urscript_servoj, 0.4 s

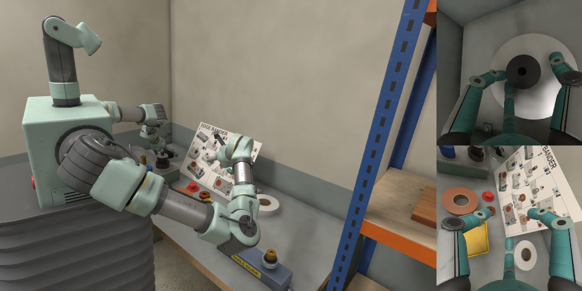R joints 54 25 -47 106 -130 77 -123, 538 39 1042, 25 78 -57, 95 -30 0, 72, tips 0 -44 147, 38 22 147, -38 22 147. L joints 81 19 127 68 -28 -47 11, 535 684 829, 53 40 -75, 59 -80 0, 56, tips 0 81 146, 12 -7 147, -12 -7 147. Torso joints 411. Base. Camera 0 -767 1486, 50 79 -36, 85 -52 5
servoj([0.9488, 0.4339, -0.8283, 1.8428, -2.2656, 1.3484, -2.1459]) # right
rq_move(126) # right
set_thumb([0.000, -0.044, 0.147]) # right
set_index([0.038, 0.022, 0.147]) # right
set_middle([-0.038, 0.022, 0.147]) # right
servoj([1.4134, 0.3387, 2.2203, 1.1882, -0.4897, -0.8221, 0.1985]) # left
rq_move(155) # left
set_thumb([0.000, 0.081, 0.146]) # left
set_index([0.012, -0.007, 0.147]) # left
set_middle([-0.012, -0.007, 0.147]) # left
set_torso([0.411])
set_base([0.000, 0.000, 0.0000])

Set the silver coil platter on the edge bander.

set_thumb([0.000, -0.044, 0.146]) # right
rq_move(179) # left
set_thumb([0.000, 0.059, 0.149]) # left
set_middle([-0.011, -0.007, 0.147]) # left
set_base([0.000, 0.000, 0.0002])
